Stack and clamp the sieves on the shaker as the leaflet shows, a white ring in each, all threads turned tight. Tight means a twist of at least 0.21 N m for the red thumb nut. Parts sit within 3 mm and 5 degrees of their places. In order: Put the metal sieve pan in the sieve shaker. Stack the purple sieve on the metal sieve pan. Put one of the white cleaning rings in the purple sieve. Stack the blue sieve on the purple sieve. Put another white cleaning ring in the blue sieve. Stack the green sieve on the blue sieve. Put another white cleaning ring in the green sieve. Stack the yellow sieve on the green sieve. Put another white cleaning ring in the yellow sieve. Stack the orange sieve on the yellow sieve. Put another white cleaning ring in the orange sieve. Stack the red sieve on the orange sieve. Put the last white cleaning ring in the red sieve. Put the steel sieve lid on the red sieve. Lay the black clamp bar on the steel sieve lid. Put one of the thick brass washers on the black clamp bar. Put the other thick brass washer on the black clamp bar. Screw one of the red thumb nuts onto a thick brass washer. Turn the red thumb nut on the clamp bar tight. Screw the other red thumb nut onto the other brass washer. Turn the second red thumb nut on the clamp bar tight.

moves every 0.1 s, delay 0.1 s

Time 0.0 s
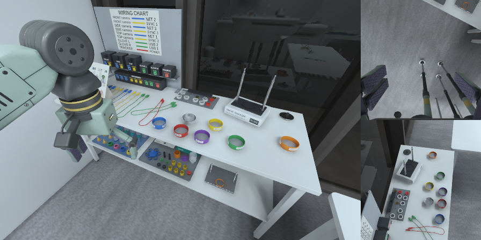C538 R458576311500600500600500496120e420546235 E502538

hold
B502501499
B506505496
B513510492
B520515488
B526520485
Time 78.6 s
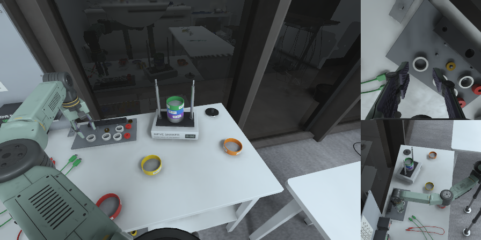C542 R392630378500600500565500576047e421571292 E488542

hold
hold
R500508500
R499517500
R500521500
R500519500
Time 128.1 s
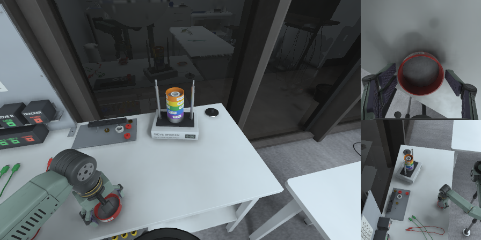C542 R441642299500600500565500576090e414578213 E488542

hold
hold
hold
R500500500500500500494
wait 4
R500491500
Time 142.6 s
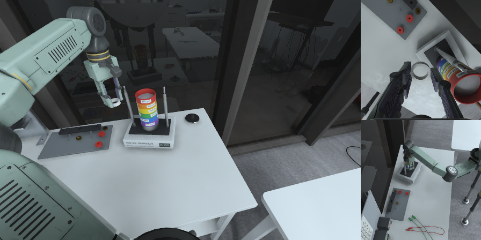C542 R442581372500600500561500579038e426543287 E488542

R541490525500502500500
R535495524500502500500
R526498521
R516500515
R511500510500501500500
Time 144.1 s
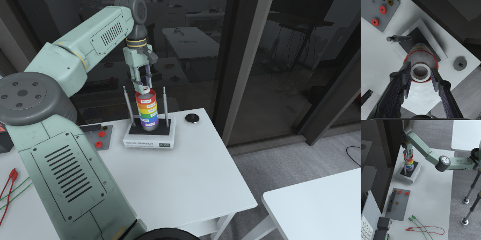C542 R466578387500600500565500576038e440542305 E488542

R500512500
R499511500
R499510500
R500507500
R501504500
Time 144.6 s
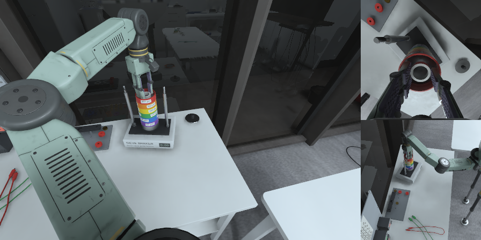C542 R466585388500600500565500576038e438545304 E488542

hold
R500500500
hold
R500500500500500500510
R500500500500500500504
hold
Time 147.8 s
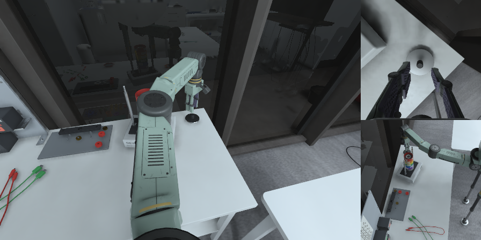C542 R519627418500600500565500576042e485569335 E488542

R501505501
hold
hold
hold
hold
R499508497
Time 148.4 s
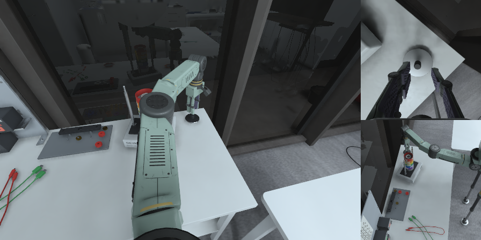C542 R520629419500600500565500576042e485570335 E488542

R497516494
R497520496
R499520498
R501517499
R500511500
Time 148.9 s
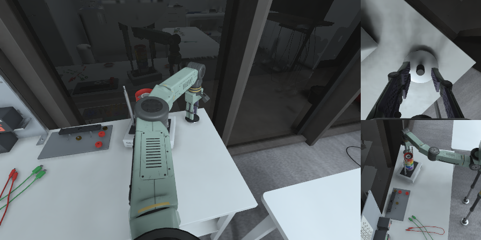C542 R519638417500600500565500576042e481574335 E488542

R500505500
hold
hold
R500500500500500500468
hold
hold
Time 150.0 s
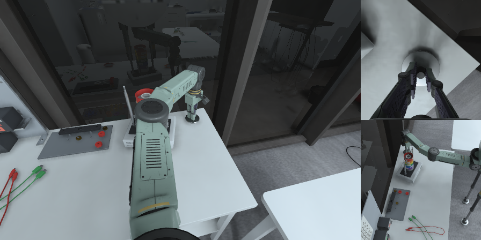C542 R519640417500600500565500576017e481575335 E488542

hold
hold
R500491500
R500480500
R499468501
R499460502
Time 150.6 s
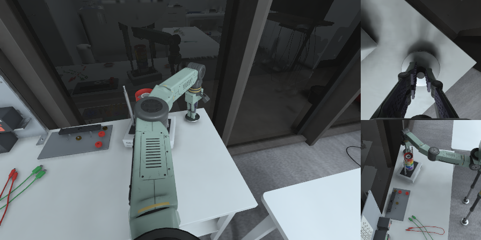C542 R519636417500600500565500576016e481573335 E488542

R499458507
R496458511
R488456508
R480456502
R473456497
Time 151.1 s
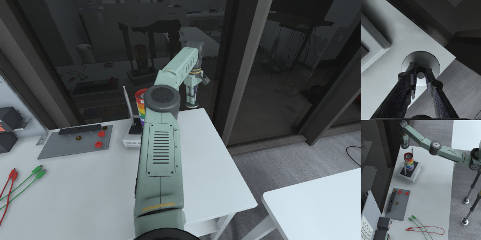C542 R516613420500600500565500576016e490563335 E488542

R470457493
R467457490
R466458488
R466462485
R464465482
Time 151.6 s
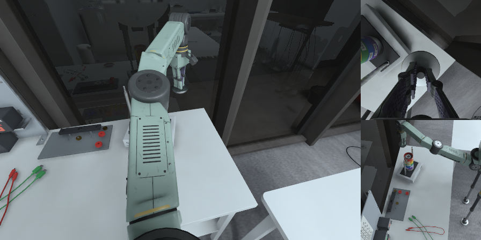C542 R500589417500600500565500576016e482552331 E488542

R463470477
R462475471
R461483465e449484469
R463490462e450486465
R469495465
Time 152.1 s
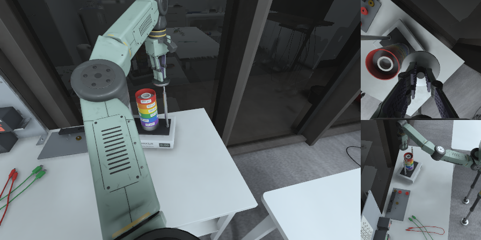C542 R479574402500600501565500576016e459541318 E488542

R475499471
R483501479
R490501487
R495500493
R497500496
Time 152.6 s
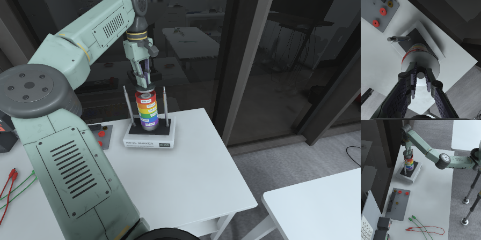C542 R467573388500600500565500576016e443539305 E488542

hold
hold
hold
R500507500
R500513500
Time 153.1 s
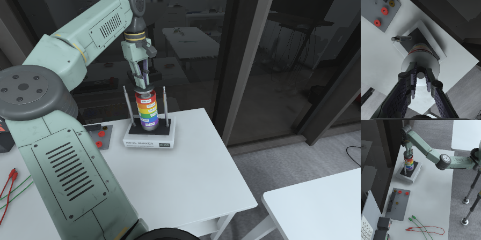C542 R466573387500600500565500576016e442539304 E488542

R499513501
R500510500
R500508500
R500506500
hold
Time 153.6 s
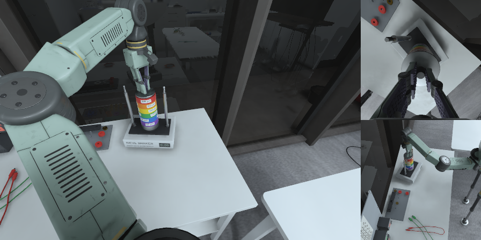C542 R466579387500600500565500576016e440541304 E488542

R500500500
hold
hold
R500501500500500500513
hold
hold
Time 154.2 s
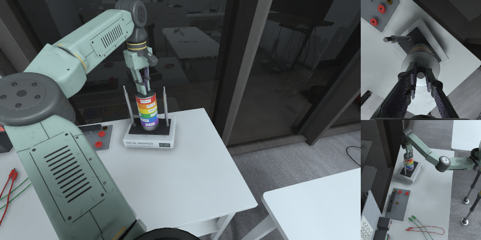C542 R466580387500600500565500576018e440542304 E488542

hold
hold
hold
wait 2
R500492500
R500484500500500500514
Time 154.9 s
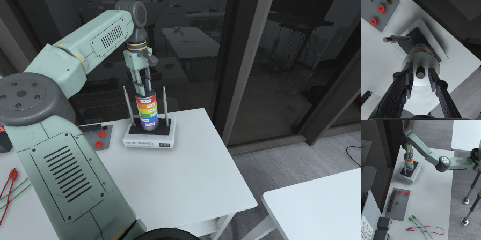C542 R466580387500600500565500576030e440542304 E488542

R499480501500499500500
R497482503500498500500
R492491511500496500500
R485500519500494500500
R477511526500490500500
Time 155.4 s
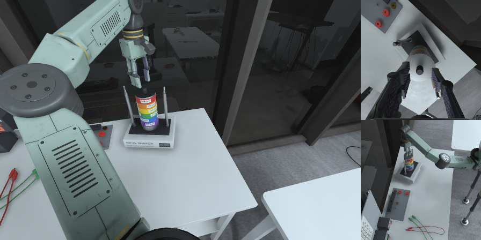C542 R463572391500600500561500579044e444539306 E488542

R472519531500487501500
R470526529500485501500
R469531525501484501500
R469535518501483501500
R470539511501482501500
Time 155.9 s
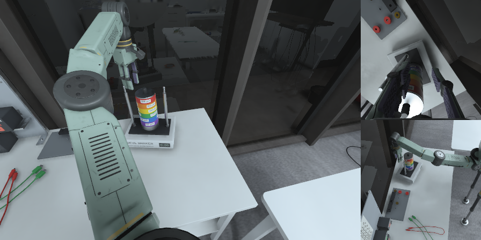C542 R448584405501600499538500592044e453547318 E488542

R473542504501483501500
R474542499501483500500
R475543496501483500500
R476543494500483500500
R476544493500484500500
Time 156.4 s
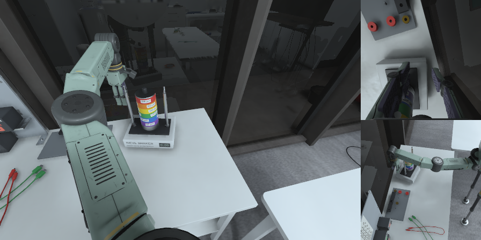C542 R433607405500600500506500600044e447558317 E488542

R476542493500485500500
R480536494500488500500
R485529496500492500500
R490519497501495501500
R493511498500497501500
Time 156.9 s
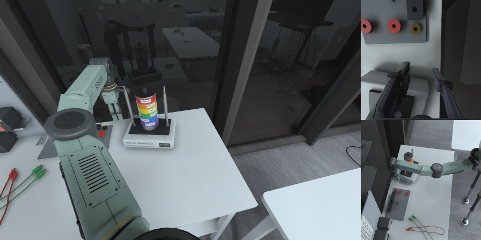C542 R423627402501600500484500599044e439568314 E488542

R496506499500498500500
R498504499
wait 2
R500500500
hold
B500501500
B500504500
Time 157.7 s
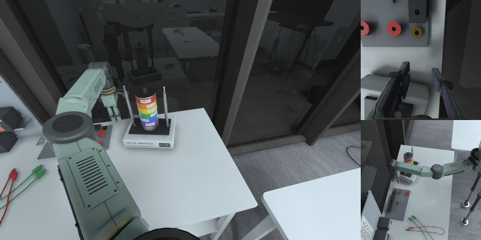C542 R421630402500600500481500598044e438570313 E488542

B500511500
B499518500
B499525500
B499531500
B499535500
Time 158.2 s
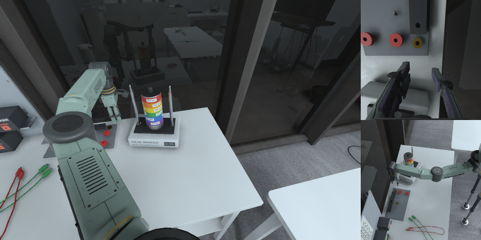C542 R421630402500600500481500598044e438570313 E488542

B499538500
B499538500
B499538500
B500536500
B500532500
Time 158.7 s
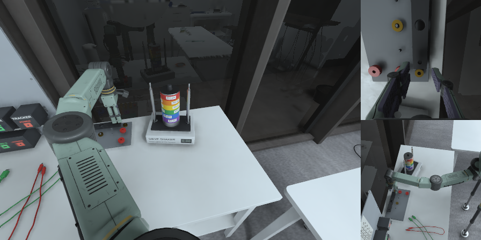C542 R421630402500600500481500598044e438570313 E488542

B499526500
B499520500
B500513500
B500506500
hold
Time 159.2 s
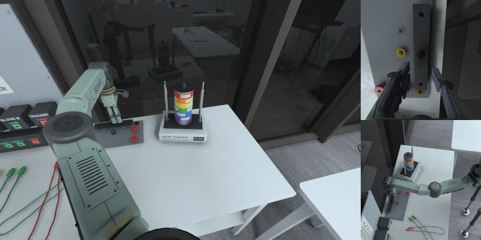C541 R421630402501600500481500598044e438570313 E488542

hold
hold
hold
hold
hold
R494506499
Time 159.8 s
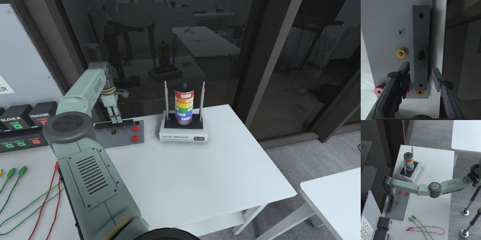C542 R421630402500600500481500598044e438570313 E488542

R489513498
R490516498
R495515499
R498513500
R500510500
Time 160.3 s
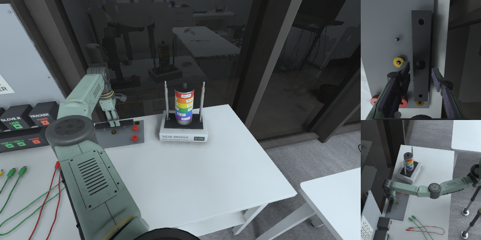C542 R418636401500600500481500598044e438573313 E488542

hold
R500501500
hold
R500500501500500500481
hold
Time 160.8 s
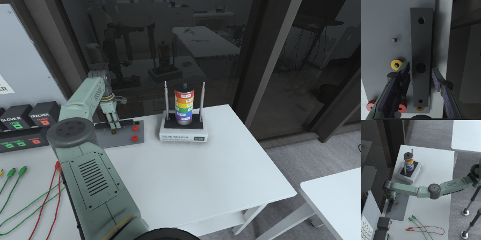C542 R417639401500600500481500598044e437574313 E488542

R500500500
hold
hold
hold
hold
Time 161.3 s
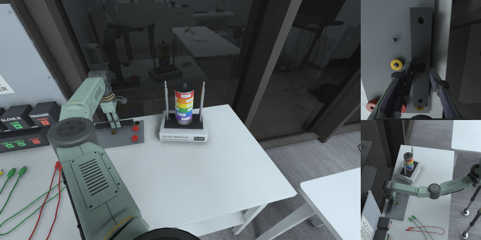C542 R417639401500600500481500598034e438574313 E488542

hold
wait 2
R500491500
R501481499
R504474498500501500500
R510473496
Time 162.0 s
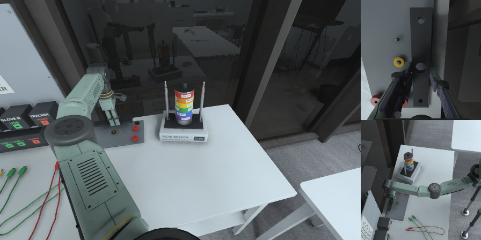C542 R418633401500600500481500598033e437572313 E488542

R523472491500502500500
R535470485500502500500
R541470482500502500500
R543471482499503499500
R543471483499503499500
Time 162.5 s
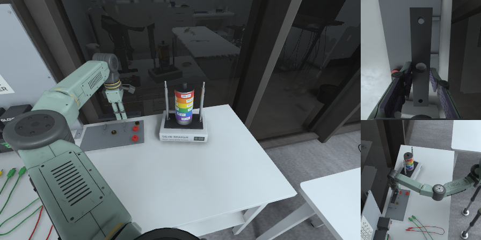C542 R434617394499600501485499599033e431562304 E488542

R544471482499503499500
R545470481499503499500
R544471482499503499500
R544471482499503500500
R544470482500503500500
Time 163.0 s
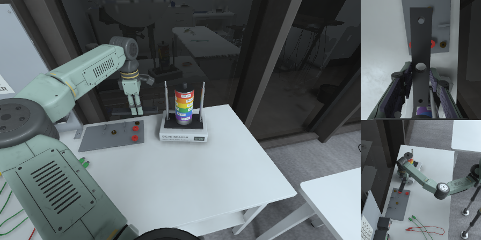C542 R458602384499600500491500600033e430551299 E488542

R544470482500504499500
R544471483499504499500
R546471486499503499500
R547472490500503499500e515494514
R548472497500503500500e520497520
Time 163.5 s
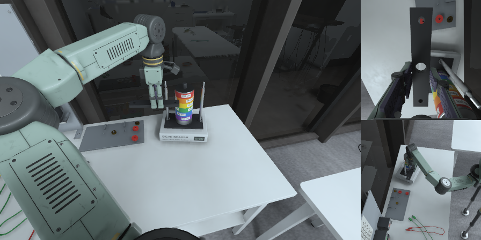C542 R483585375500600500497500600033e435541298 E488542

R547474504499503500500
R549475511499503500500
R547478517500502500500
R539483520501502499500
R531487519
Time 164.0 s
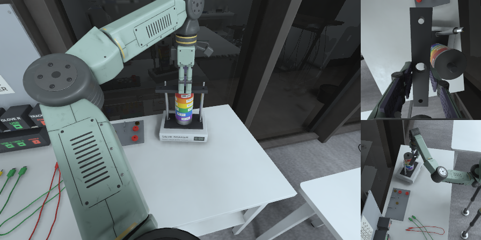C542 R508572380500600499502501600033e452537311 E488542

R522491515501501500500
R514495509
R507497505
R503498503
R501499502
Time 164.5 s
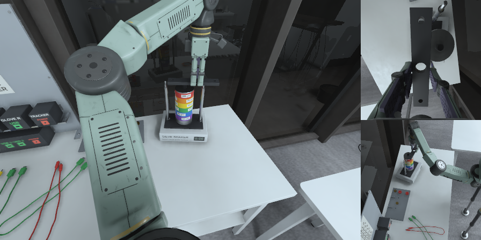C542 R517569386500600500503500600033e465536318 E488542

hold
hold
hold
R494500507
R487500515
R483502521
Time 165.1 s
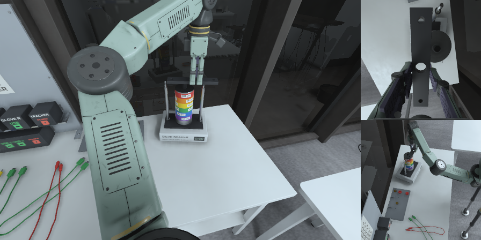C542 R516568388500600500503500600033e466536319 E488542

R482504522
R488507515
R494510508
R498510503
R499509500
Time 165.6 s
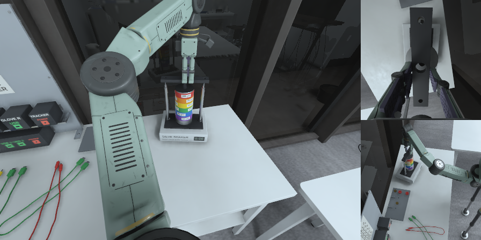C542 R509572396500600500503500600033e468539321 E488542

R500509500
R500509500
R500509500
R500509500
R500508500
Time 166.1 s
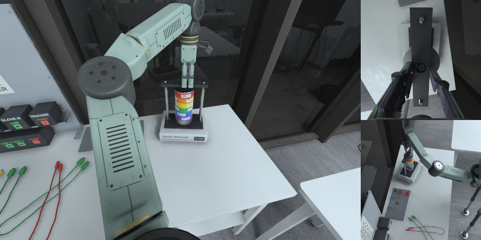C542 R509578396500600500503500600033e466541322 E488542

R500507500
R500504500
hold
hold
R500501500500501500510
hold
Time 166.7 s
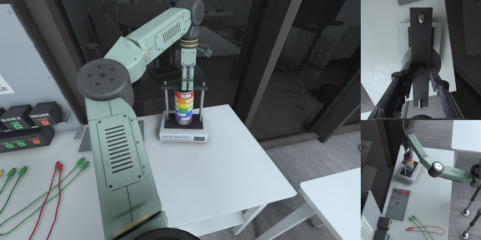C542 R509580397500600500503500600033e465543322 E488542

R500501500500500500500
hold
hold
hold
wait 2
R500491500
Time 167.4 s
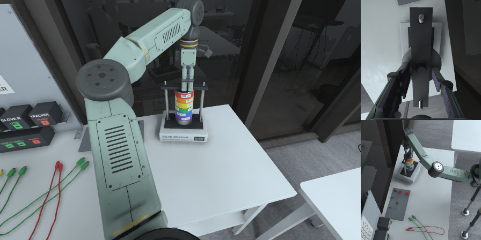C542 R509580396500600500504500600044e464543322 E488542

R500482500
R500476499
R499476498500499500490
R492480494500497500500
R483487488500494500500
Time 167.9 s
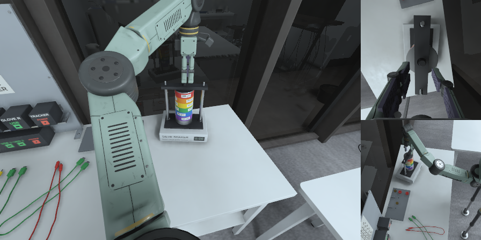C542 R509570396500600500503500600043e468539321 E488542

R471494479500490500500
R463500474500487500500
R457507476499485500500
R456515481499484500500
R459524490499484500500
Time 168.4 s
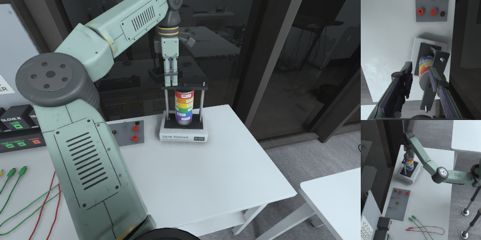C542 R490570385500600501480499598034e451536310 E488542

R462530499499483500500
R466535507499483500500
R471536513500483500500
R472538516500482500500
R474538517500482500500
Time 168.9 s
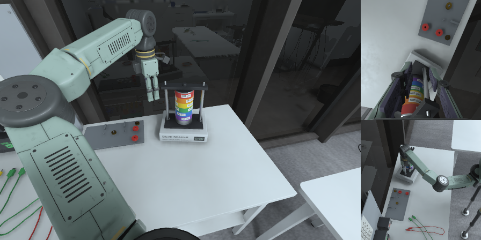C542 R471587387500600500449500586034e439543304 E488542

R475538517501483500500
R475539518501483500500
R474540518500483501500
R474541518500483501500
R474539518501485500500
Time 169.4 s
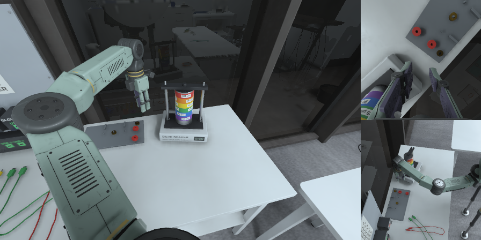C542 R457609396500600499424501565034e438554308 E488542

R474538518501486500500
R479533515501488501500
R484526512501491501500
R488517508501495501500
R493511506501497500500
